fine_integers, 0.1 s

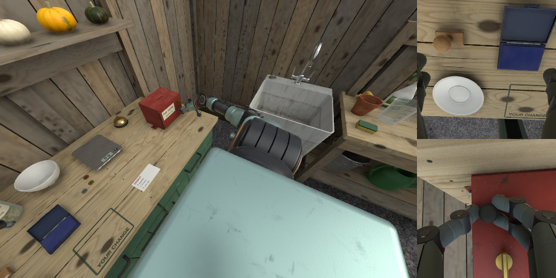R 599 -647 62, 82 -5 -57, 6 100 -1, 13, tips 0 -16 146, 12 14 147, -12 14 147. L 656 236 164, 0 0 -100, 0 -100 0, 126, tips 0 75 145, 12 -74 147, -12 -74 147. Camera 91 -69 654, 30 -56 -77, -88 -48 0
59928,-64723,6198,611,21764,-418,1288,0,-1565,14594,1152,1431,14687,-1151,1436,14686,65633,23643,16394,-31392,3,35,12610,0,7516,14544,1152,-7410,14652,-1151,-7410,14652

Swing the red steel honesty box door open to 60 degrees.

59426,-64601,6209,792,21809,-529,533,0,-737,14239,1152,878,14436,-1152,885,14434,65628,23661,16405,-31404,4,16,12610,0,7516,14544,1152,-7410,14652,-1151,-7410,14652
